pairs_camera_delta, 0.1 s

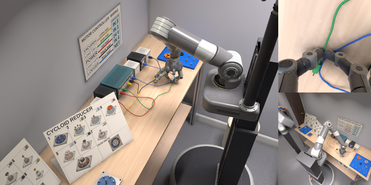R 227 -80 2042, 1 74 67, -99 -9 11, 0, tips 0 -14 175, 30 114 165, 0 9 176, -30 114 166. Camera 1346, -1 -74 -68

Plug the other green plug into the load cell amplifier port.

position x=-6 y=+1 z=+1 rotation rx=+0.0 ry=-0.1 rz=+0.1 grip=+45 thumb thumb_x=+0 thumb_y=-21 thumb_z=+1 index index_x=+0 index_y=+10 index_z=-8 middle middle_x=+0 middle_y=+28 middle_z=+2 ring ring_x=+0 ring_y=+10 ring_z=-9
